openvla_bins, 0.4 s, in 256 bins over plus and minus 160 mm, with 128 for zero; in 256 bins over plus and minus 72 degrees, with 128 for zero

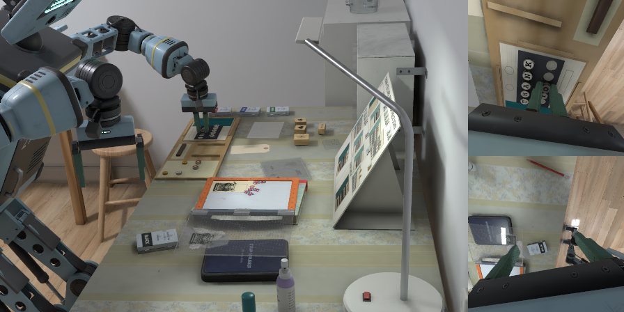R -249 43 1346, 5 92 38, -98 11 -14, 110. L -105 -93 2202, 9 84 53, -98 -1 18, 16. Base. Camera 808, -7 -92 -40

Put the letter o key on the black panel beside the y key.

128 128 128 128 128 128 255 128 129 131 113 128 131 0 128 128 128
